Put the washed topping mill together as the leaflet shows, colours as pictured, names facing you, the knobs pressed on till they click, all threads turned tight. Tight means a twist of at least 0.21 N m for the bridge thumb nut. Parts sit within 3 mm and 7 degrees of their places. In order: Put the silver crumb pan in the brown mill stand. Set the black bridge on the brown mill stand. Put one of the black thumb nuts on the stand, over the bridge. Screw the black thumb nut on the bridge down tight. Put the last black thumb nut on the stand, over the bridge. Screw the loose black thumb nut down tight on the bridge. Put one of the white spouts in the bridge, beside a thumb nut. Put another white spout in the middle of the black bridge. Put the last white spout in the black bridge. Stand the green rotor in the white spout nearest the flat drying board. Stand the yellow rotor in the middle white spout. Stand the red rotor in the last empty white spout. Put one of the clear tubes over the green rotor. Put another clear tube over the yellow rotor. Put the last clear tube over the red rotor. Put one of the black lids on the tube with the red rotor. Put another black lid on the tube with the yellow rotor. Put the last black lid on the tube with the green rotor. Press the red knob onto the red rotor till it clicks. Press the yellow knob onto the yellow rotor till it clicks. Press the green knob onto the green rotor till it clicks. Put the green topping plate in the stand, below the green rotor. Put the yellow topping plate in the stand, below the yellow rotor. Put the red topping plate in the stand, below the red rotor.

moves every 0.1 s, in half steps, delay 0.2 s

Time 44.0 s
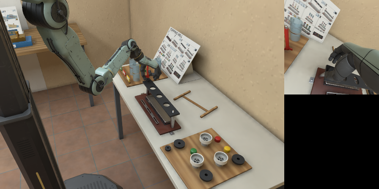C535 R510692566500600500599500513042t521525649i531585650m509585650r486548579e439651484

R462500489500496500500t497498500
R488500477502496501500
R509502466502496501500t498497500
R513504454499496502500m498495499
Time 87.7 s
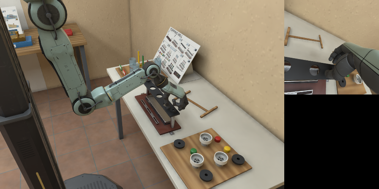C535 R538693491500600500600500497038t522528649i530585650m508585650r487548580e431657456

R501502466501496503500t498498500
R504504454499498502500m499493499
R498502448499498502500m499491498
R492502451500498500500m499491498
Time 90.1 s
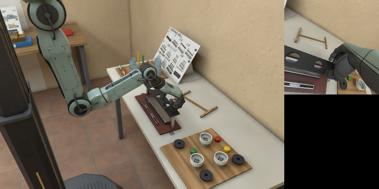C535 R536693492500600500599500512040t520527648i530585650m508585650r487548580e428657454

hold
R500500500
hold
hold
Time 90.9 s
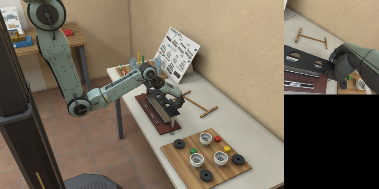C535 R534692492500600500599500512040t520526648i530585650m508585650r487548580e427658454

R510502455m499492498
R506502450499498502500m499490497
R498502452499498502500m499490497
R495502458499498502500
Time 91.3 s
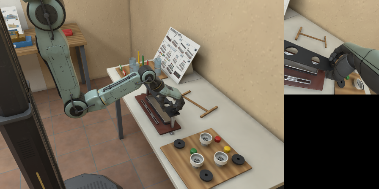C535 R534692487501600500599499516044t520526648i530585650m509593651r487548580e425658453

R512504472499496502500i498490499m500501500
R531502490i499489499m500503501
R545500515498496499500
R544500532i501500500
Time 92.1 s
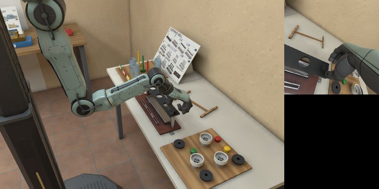C535 R543693482500600500598500521041t517525648i531584650m508585649r487548580e433657454

R501500531
R505500531500496500500t506505500
R480500526
R452500518502496501500t504508500
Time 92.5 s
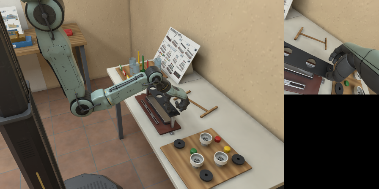C535 R541693487500600500597500524045t516522648i530586650m508585649r487548580e432657454

R446500501t500502500
R462500485500496500500t498499500
R490502473500496500500
R513502466
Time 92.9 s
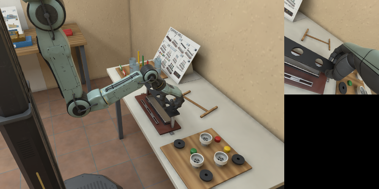C535 R534693491500600500596500526038t522529649i530586650m508585649r487548580e427658453

R519502456499498502500m499493499
R515502446499498502500m498491498
R505502447500498500500m498490498
R503502455498498499500m499492499
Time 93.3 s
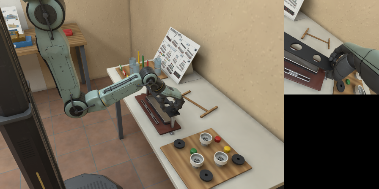C535 R534693485500600500595500530043t520527648i530586650m509592651r487548580e426658453

R515502474i498490499m500500501
R532502493499498502500i499489499m501503501
R542500520499496502500
R540498539500496500500i500500501
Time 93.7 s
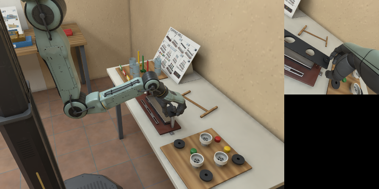C535 R537693477501600500595499532040t520527648i531589650m508582649r487548580e427658452

R514500536500496500500i500502500m500501500
R488500525i500502500
R480498523501496498500
R485498526t505502500
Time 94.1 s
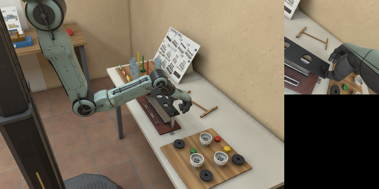C535 R544693483499600500594501535041t517525648i531584650m508586650r487548580e435657454

R497500529500496500500
R504502528t505504500
R492500514t504506500
R477498496t502507500
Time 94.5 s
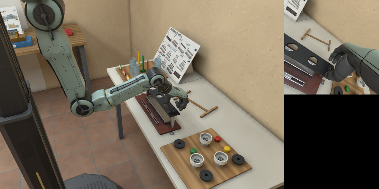C535 R540693488500600500593500538044t518522649i531585650m508586650r487548580e433657454

R480498491t500504500
R491500495t498500500
Rt498498500
Rt498498500
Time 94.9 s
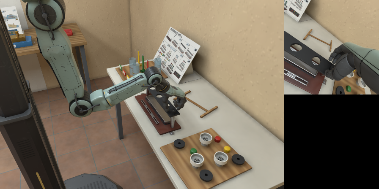C535 R537693489500600500593500538038t522529649i531585650m508586650r487548580e431657454

hold
hold
R500500488m500499500
R503500479t500502500i500499500m500498500
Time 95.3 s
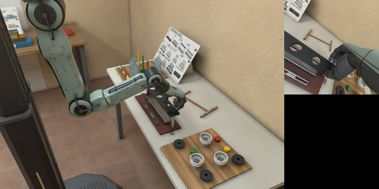C535 R538693489500600500593500538040t520527649i531585650m508586650r487548580e430657454

R505500480t500503499
R504500486t500508499i500497500m500497499r500500498
R501500494t499500500i500501500m500499500r500500501
Rt500498500i500499500r500500501
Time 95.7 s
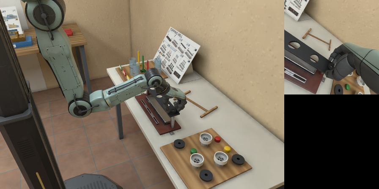C535 R538693485500600500593500538037t520528649i531585650m508584650r487548580e430657453

Rt500498500i500499500m500499500r500500501
Rt500504500i500496500m500495500
Rt500504500i500496500
Ri500496500m500495500
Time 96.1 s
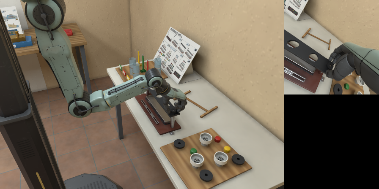C535 R538693485500600500593500538035t519529648i531584650m508583650r487548580e430657453

Rt500503500i500496500m500495500
Ri500496500m500495500
Rt500503500i500496500m500495500
Rt500499500i500501500m500499500
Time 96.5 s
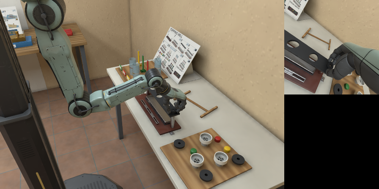C535 R538693485500600500593500538026t520533648i531579650m508577650r487548580e430657453

Rt501511497i499495498m499494497r500500498
Rt502524493i498490497m499489495r500500496
Rt503532488i498485495m499485493
Rr500500496
Rt504531489i498485495m499484493r500500497
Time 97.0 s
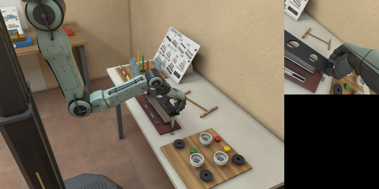C535 R538693485500600500593500538021t519536648i530576649m508575650r487548577e430657453

Rt504530489r500500497
R503500499500502500500r500501497
R503500499500512500500r500501497
R500498500500526500500
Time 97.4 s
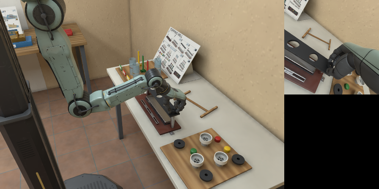C535 R538693485500600500593500538020t519536648i531576649m507574650r487548574e430657453

R501500498500532500500r500501497
R501500498500534500500
R501498498498536499500
R501500498498532499500r500501498
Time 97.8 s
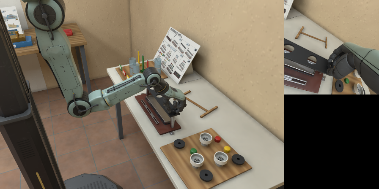C535 R538693485500600500598500520020t517536648i531575649m507574650r486550570e429657453

R501500498500520500500
R502498497500508500500
Rt510530489r500501500
hold
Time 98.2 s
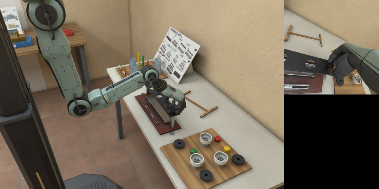C535 R538693485500600500600500502019t515537648i531575649m507574650r486551567e429657454

R501500498500504500500
R501500498500514500500
R502500497500526500500
R502500497500532500500
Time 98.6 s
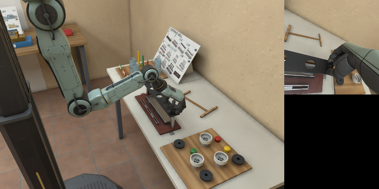C535 R538693485500600500600500499019t516537648i531575649m507574650r486552568e429657454

R501500498500532500500t511531488i497485495
R503500499500532500500
R503498499499534502500
R503498499499534502500
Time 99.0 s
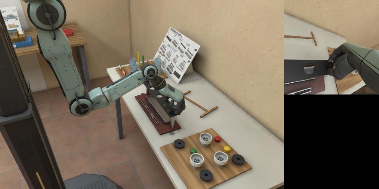C535 R538693484500600501597500477018t515537648i531575649m507573649r486552568e430657455

R503500499498532499500t513531488m500487494
R503500499498532499500
R503498499500534500500t516531488
R503500499501534503500
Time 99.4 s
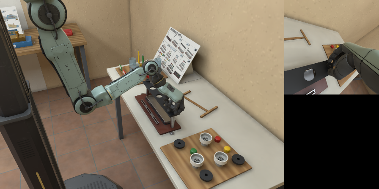C535 R538693484501600500589499455018t513537647i531574649m507573649r486552568e433657457

R504500500499532502500
R503498499500520500500t518532488i496484494
R503498499500508500500
hold
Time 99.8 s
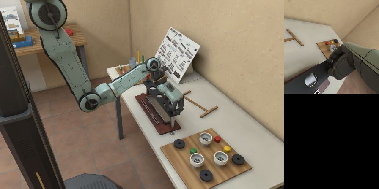C535 R538693484500600500578500438018t513536647i531575649m507572649r486552568e438656461

hold
R502500501500500500500t518532487m500492496
hold
hold
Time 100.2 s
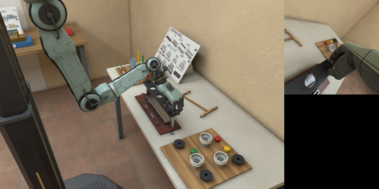C535 R538693484500600500576500435017t515536648i530575649m507568648r486552568e438656461

R503500502
Rt514527490i498485495m500494498
Rt506512497i499493498m500498499
Rt500499500i500499500m500501500
Rt500499500i500501500
Rm500501500
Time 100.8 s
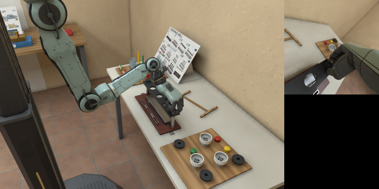C535 R537693484501600500576499435018t516536648i531577650m508569648r486552568e437656461

Rt502500500i500501500m500501500
Rt502499500i499503500m500503500
Rt503495500i500506500m500509501r500499502
Rt504495500m500513501r500498506
Rm500511501r500499506
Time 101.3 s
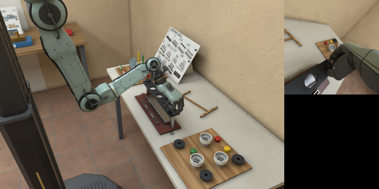C535 R538693484501600500576499435022t515534648i531578650m508570648r486552568e438656461

Rt502499500i500500501m500505501r500499507
Rt500501501i500499500m500500501r500499506
Rt500501501r500498505
Rr500499503
